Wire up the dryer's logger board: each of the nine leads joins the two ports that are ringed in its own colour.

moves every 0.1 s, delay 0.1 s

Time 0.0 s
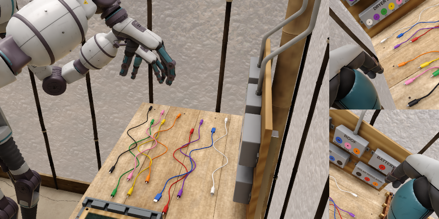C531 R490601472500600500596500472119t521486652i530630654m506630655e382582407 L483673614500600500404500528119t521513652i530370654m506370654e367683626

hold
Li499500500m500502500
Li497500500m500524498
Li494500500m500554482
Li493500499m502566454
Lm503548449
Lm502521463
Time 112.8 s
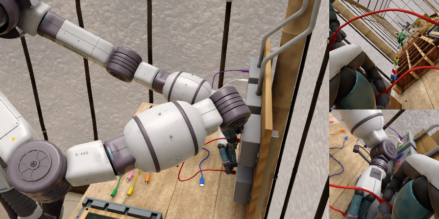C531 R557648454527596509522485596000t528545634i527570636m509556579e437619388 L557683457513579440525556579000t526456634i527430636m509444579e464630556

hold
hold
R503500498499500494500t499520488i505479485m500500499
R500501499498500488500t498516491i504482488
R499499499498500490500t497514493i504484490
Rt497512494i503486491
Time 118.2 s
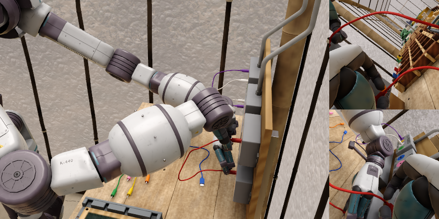C531 R553649454537593506523485596002t524542633i527573636m509554593e430621382 L556684457523576439525556579002t524459634i527426635m509446592e461636568

Rt500503500i501494500 Lt499501500i500505500
Rt500503500i501495500 Lt500500499i500501500
Rt500504499i500500499 Lt501493496i501506496m500500498
Rt500504500 Lt502486493i502511493m500501496
Rt500501499i500497498 Lt502484492i503514492
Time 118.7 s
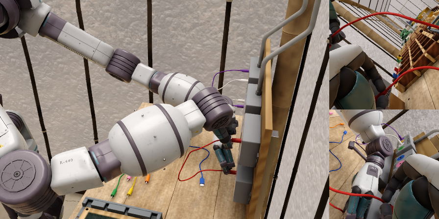C531 R553649454537593506523485596000t524546633i528569636m509554593e430621382 L556684457523576439525556579000t524457633i527430635m509446591e461636567

Rt501506497i502490496m500500498 Lt502487494i503512493m500500496
Rt502512493i503484492m500499496 Lt501486494i502513493m500500496
Rt502515491i503482490 Lt501488495i500511494m500500496
Rt502516491m500500496 Lt502487494i501513493m500500496
Rt502514492i503485491m500500496 Lt503484493i503515492m500500496
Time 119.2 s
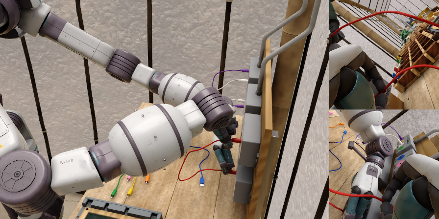C531 R553649454537593506523485596000t524547633i528566635m509553589e430621382 L556684457522576439525556579000t524455632i527431635m509447585e461637568

Rt501512494i502488493m500500496 Lt503483492i503516491m500500496
Rt501509495i501490494m500500496 Lm500499497
R501500500t501507497i501492496m500500497 L502499500i502517490m500499498
R504501498t500504498i501495498m500501498 L505500499t502483491m500498498
R508503497t500503498i501496498m500501500 L508501498
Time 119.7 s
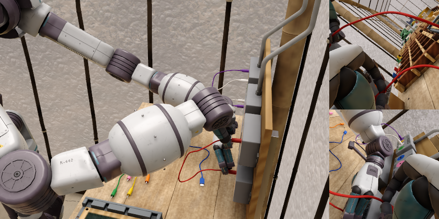C531 R553649454537593506523485596000t524547633i528566636m509554583e430621382 L556684457522576439525556579000t525455633i529431636m509446580e461636567

R511504496t500504498m500501502 L510502498
R513504495t500505498i501495497m500500502 L512502498
R514504494i501494497 L514502498
R514505494t499506498m500500501 L515502497
R514506493t498507498i501493497 L515504496
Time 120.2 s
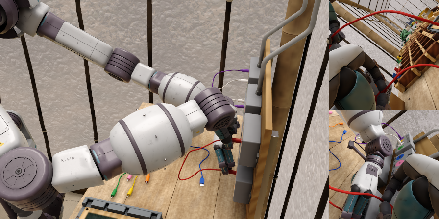C531 R554649454538592506522485596000t527546633i528566635m509554585e432621384 L556683457522576439526556579000t526455633i530432635m509444579e462635563

R514508492 L515505496
R514508493t498508497i501492496 L516506498
R515508495 L516505499
R515508494
R514507493t498509497i501490496m500500499 L516505497
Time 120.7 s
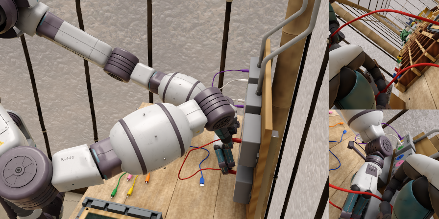C531 R555649454538592506522485596000t527547632i528566635m509555585e432622384 L557683457523575438527556578000t526455632i530432635m509444579e462634562

R514507492
Rt499510496i502489495m500500498
hold
Rt499511495
Rt499512495i502488494m500500499
hold
R514508491t499513494i503487493m500500499
hold
R514509490
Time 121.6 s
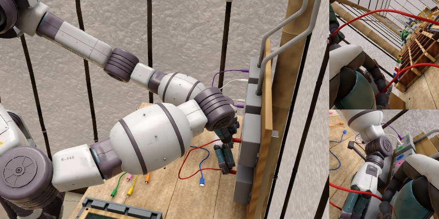C531 R554649454538592506522485596000t527547632i528566635m509555582e432622384 L557683457523575438527556578000t526455632i530431635m509444579e462634562

Rt499514493i503486492m500501498
hold
Rt500515493i503485492
hold
Rt500516493i503484491m500500499
R512506492t500515493 L514503498t501483492i501516491
R506502496t498507496i501493495m500499503 L508500499t500491496i500509495m500501504
R501499500t497495500i499506499m500498509 L503498500t499502499i499497498m500500507
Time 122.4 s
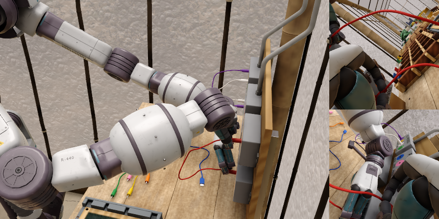C531 R554649454538592506522485596000t527548632i528567635m509556580e431622384 L556684457523575438526556579000t525455632i528431635m509444579e461636564

R500498500t497489501i498513500m500501509 L503497500t499508501i498489500m500503511
R500497500t497488502i498514501m500500508 L502496501t499509502i497487501m500501510
R498495500t496488502i498511501m499500505 L499495503t499508501i497489501
R494491500t499495500i500503500 L494493507t500503500i499497500
R488483501t500499500e495492489 L491487512e499503529
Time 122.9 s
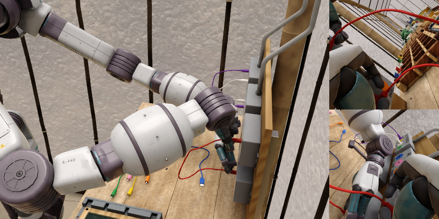C531 R554648454537593506523485596013t523535633i526582635m508554592e430621382 L557682458523576439525556579012t524465633i526418635m509446592e461637569

R482477502t501502500m500500501 L487481516t500499500
R475476502i500499500 L480480520i500501500
R473478503 L476481519
R477484502 L479486515
R485489502 L487490509
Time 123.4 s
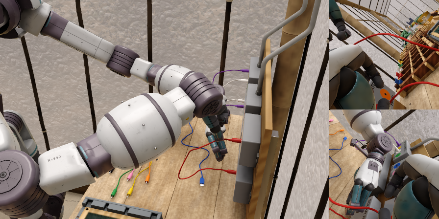C531 R543637455538592506523485596011t524536633i526581635m508554593e424617375 L548674466523576440525555579011t524464633i526419635m509446592e457639589

R494496501 L494497504
hold
hold
hold
R499498500 L500498500
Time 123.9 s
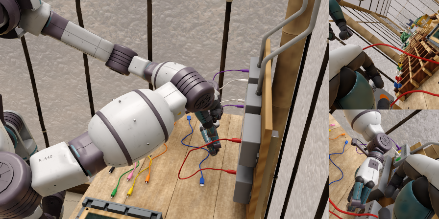C531 R541636456537593506523485596011t524536633i526581635m508554593e424616374 L545673468522576439525556579011t524464633i526419635m509446592e457640591

Le498503497
Le494512491
L500500499e490518486
Le489521483
L500499499e489519482
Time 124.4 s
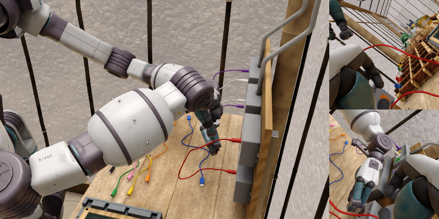C531 R541636456537593506523485596011t524536633i526581635m508554593e424616374 L545673468522576439525556579011t524464633i526419635m509446592e453646587

Le488519480
Le488518479
Le490514481
L500501500
L500500500
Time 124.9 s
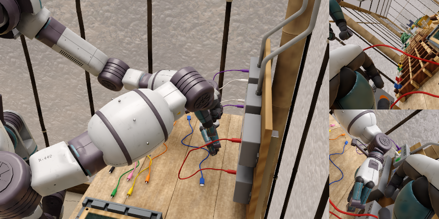C531 R541636456537593506523485596011t524536633i526581635m508554593e424616374 L545672468523576439525556579011t524464633i526419635m509446592e448653578

hold
hold
hold
R495498503501502500500 L495507499
R488498507501506500500 L490515502500498501500
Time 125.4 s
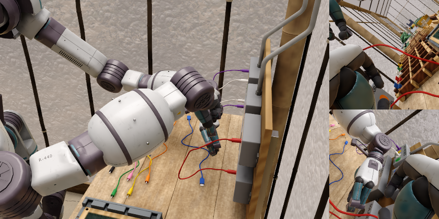C531 R541636456537593506523485596011t524536633i526581635m508554593e423616374 L545672468523576439525556579011t524464633i526419635m509446592e448654578

R478506510501512501500 L481522513501492503500
R471515511501516502500 L476520527502486505500
R467523512502519503500 L474517537502482506500
R467525512503520503500 L476513539501482506500
R468527511503520503500 L478511538501482506500
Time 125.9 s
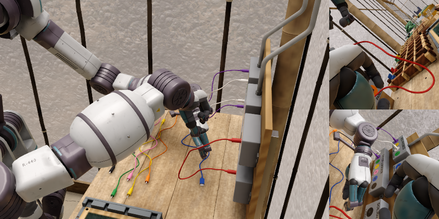C531 R529642461535594499546483587011t524536633i526581635m508554593e413618368 L536682479529580446505555584011t524464633i526419635m509446592e432665596

R470529509502520503500 L479511538502482507500
R470529509502520503500 L480509538502481507500
R470528510502520503500 L480507539502482506500
R469528510502520503500 L479506540502482506500
R469529510502521503500 L480506541502482507500
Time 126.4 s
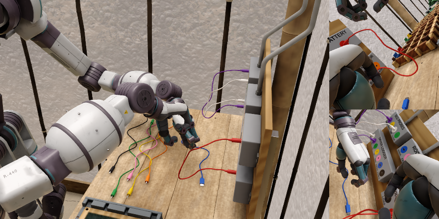C531 R513656465529595492574483565011t524536633i526581635m508554593e403627368 L526687499534585459472550582011t524464633i526419635m509446592e413671614

R469530510502521503500 L480507541503481507500e458515514
R470529510502521503500 L480507541503482507500e457516508
R470529510501520503500 L480506542504482507500
R470529510501520502500e491530518 L480505543504482507500
R470530511501521503500e491531520 L480505544504481507500
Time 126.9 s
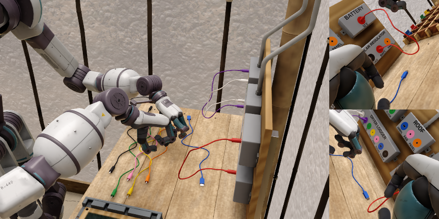C531 R497670470521597487593485535011t524536633i526581635m508554593e397642374 L516690521534590474442542570011t524464633i526419635m509446592e393677620

R469531511501521503500e491533523 L480506545504481507500
R470530511501521503500 L481503546504482507500
R469533511501520504500 L480505546505482508500
R470533511500520504500 L480503548505482508500
R470534510500520503500 L479503548505482509500
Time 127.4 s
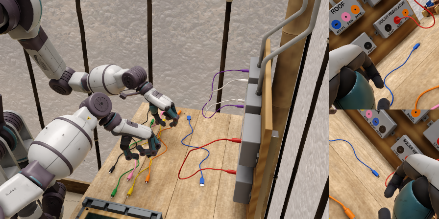C531 R482685475511598486599489499011t524536633i526581635m508554593e391659386 L506692545528595490419530550011t524464633i526419635m509446592e375681622

R472536510500519503500 L480504549505482509500
R476536508500516503500e485524524 L480504549505482508500
R485529505500510502500e490515515 L481505547505483508500
R493520502e494507507 L482506545505484508500
R499511501499501501500e498503503 L484510541505485508500
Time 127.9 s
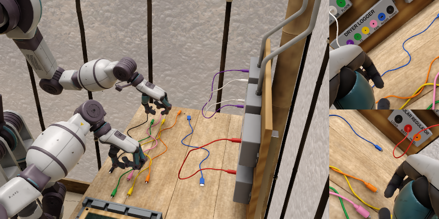C531 R470701479504599485596492474011t524536633i526581635m508554593e384669396 L495694570517599503404515524011t524464633i526419635m509446592e364681624

L486512536504487506500
L490515523503492504500
L495515510
L499510502501499501500
hold
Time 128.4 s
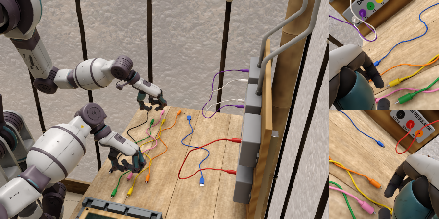C531 R470703479503599484596493474011t524536633i526581635m508554593e384669396 L490700582509599509401508510011t524464633i526419635m509446592e359681624

hold
hold
hold
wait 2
R500502500 L500502499
hold
